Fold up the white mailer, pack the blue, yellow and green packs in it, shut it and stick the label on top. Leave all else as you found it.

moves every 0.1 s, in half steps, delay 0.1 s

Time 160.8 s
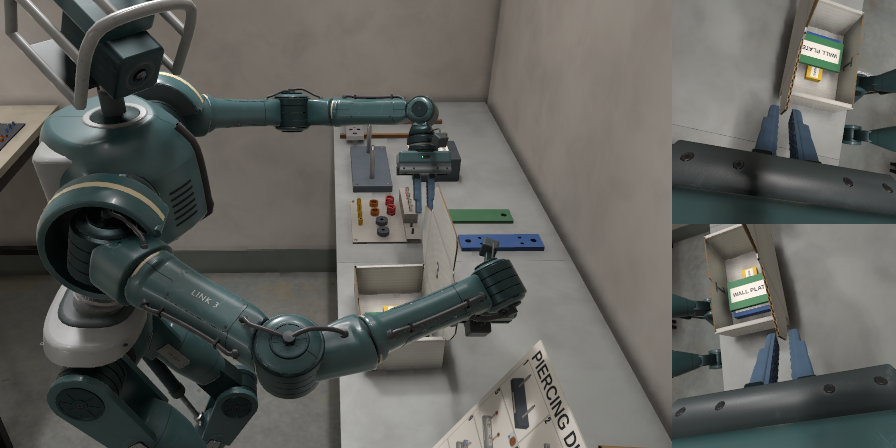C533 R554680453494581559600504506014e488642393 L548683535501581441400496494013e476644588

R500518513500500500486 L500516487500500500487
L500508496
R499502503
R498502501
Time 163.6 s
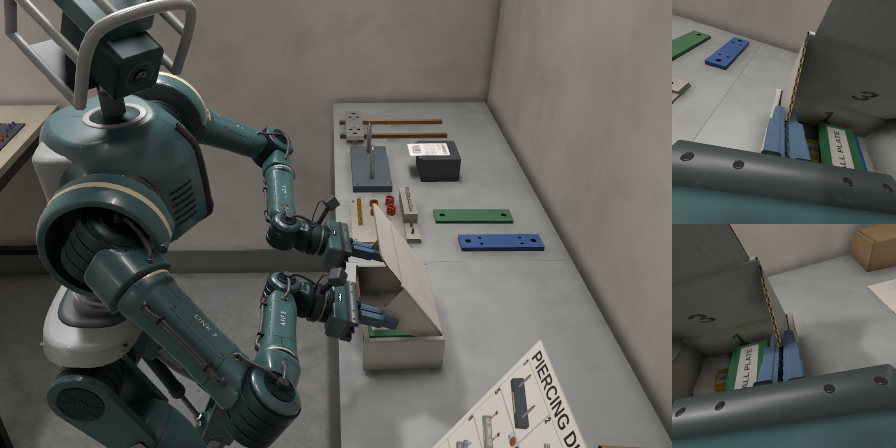C533 R530696466597526503504500400004e477665391 L525697519596526506507498400002e461669589

L498514501
hold
hold
R488498497
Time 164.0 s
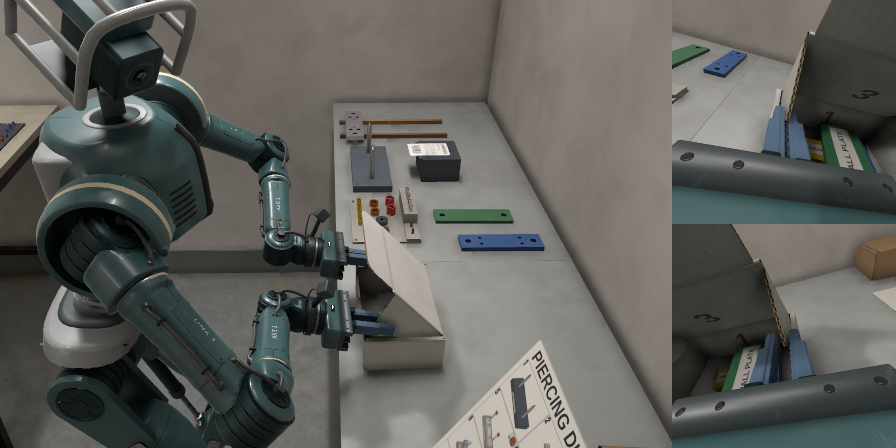C533 R530697467598521506506501400014e476666391 L525699519598521506506498400002e460670588

R465492496
R452490496
R454490495500500500510
R468492479499500503500e490494483
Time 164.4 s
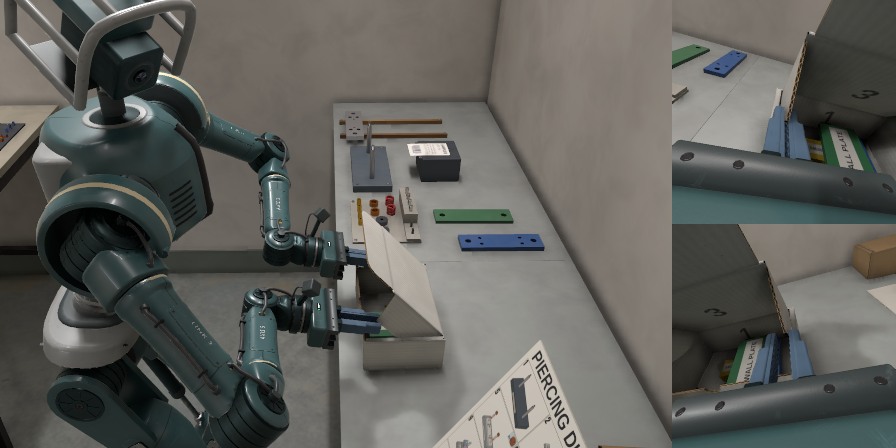C533 R521695466598521506506501400021e473668390 L525699519598521506506498400002e460670588

R491498456498500505524e488474459
R513492441496494520500e482442433
R524480438491486542500e473416413
R526466446489482552534e469406418
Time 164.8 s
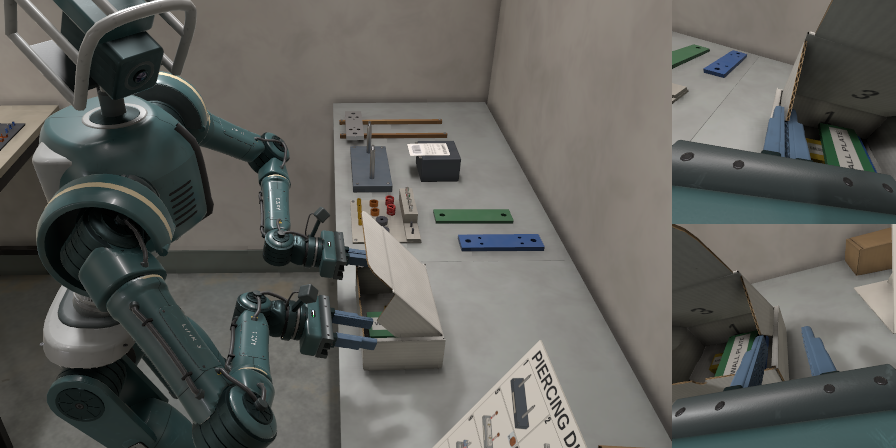C533 R522692455592537509510498401045e469657376 L525699519598521506506498400002e460670588

R521462464489480552500e478412442
R518462476488478550500
R518464481487478548500
R515460489483472545500
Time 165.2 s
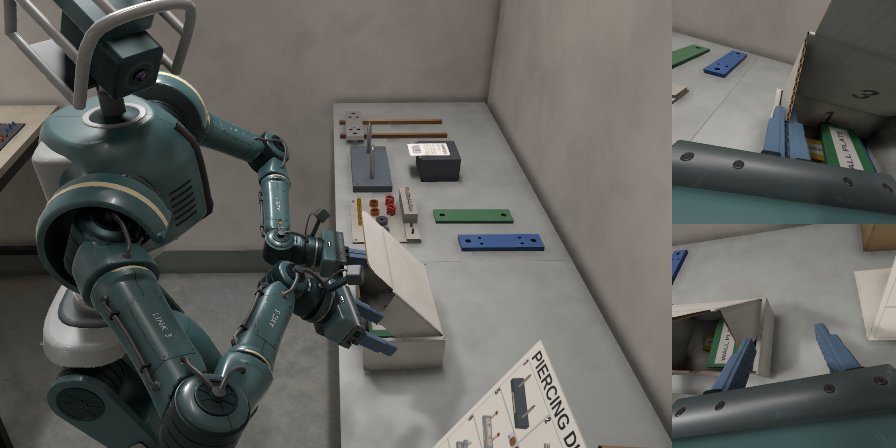C533 R526684448570569517527497404076e466639367 L525699519598521506506499400002e460670588

R510452498476462544500
R506446504474454543500e535450523
R504436509469444547500e551456538
R500428515464432550500
